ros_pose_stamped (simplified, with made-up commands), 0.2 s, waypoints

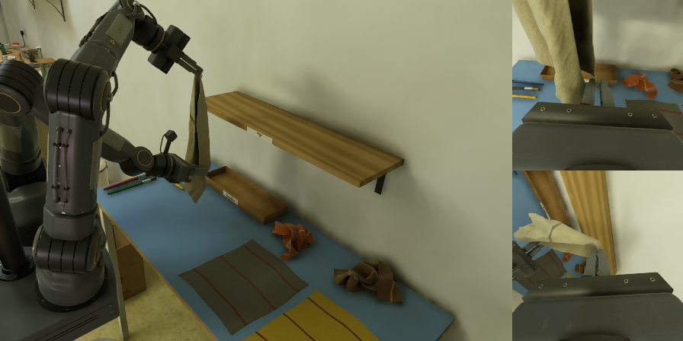R 494 -37 523, 77 -16 -62, 60 -13 79, 2. L 490 -62 223, 91 0 -41, 0 -100 0, 9. Base. Camera -74 -911 784, 60 64 -48, 75 -66 6
right_pose: {position: {x: 0.4939, y: -0.0374, z: 0.5228}, orientation: {x: 0.697, y: 0.567, z: 0.278, w: 0.339}}
right_gripper: {position: 0.0019}
left_pose: {position: {x: 0.4899, y: -0.0625, z: 0.2230}, orientation: {x: -0.840, y: 0.000, z: -0.542, w: 0.000}}
left_gripper: {position: 0.0093}
base: {forward: 0.0000, left: 0.0000, turn_left: 0.000}

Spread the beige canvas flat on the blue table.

right_pose: {position: {x: 0.4936, y: -0.0377, z: 0.5230}, orientation: {x: 0.696, y: 0.568, z: 0.279, w: 0.340}}
right_gripper: {position: 0.0000}
left_pose: {position: {x: 0.4895, y: -0.0624, z: 0.2234}, orientation: {x: -0.840, y: 0.000, z: -0.543, w: -0.002}}
left_gripper: {position: 0.0003}
base: {forward: 0.0006, left: 0.0002, turn_left: 0.000}
